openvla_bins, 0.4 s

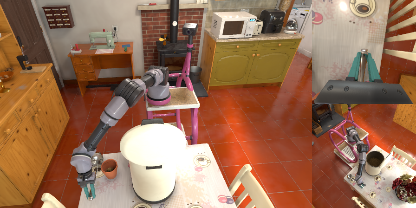R -342 485 992, 6 94 35, -99 10 -10, 19. Camera 1793, -2 -81 -59

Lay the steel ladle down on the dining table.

129 148 142 134 127 129 127
